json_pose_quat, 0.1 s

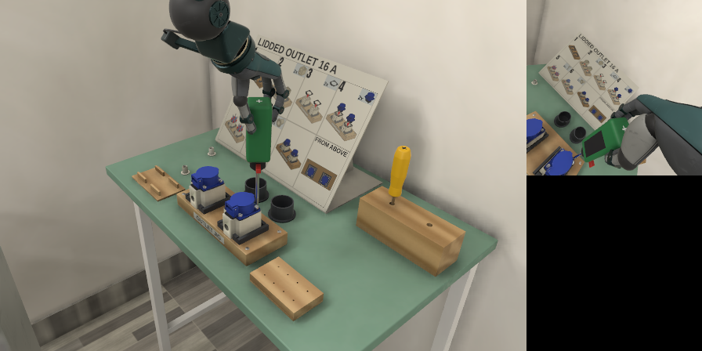R 268 -480 269, 6 -3 -100, 31 -95 5, 37, tips 2 22 123, 25 72 126, 7 76 125. Base. Camera -371 -174 608, 75 -38 -54, -44 -90 1
{"arm": {"position": [0.268, -0.480, 0.269], "rotation": [0.022, 0.987, 0.159, 0.027], "gripper": 0.037, "thumb": [0.002, 0.022, 0.123], "index": [0.025, 0.072, 0.126], "middle": [0.007, 0.076, 0.125]}, "base": [0.000, 0.000, 0.000]}

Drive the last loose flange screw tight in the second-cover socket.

{"arm": {"position": [0.269, -0.479, 0.271], "rotation": [0.019, 0.987, 0.159, 0.027], "gripper": 0.022, "thumb": [0.015, 0.059, 0.110], "index": [0.020, 0.048, 0.118], "middle": [0.007, 0.059, 0.120]}}
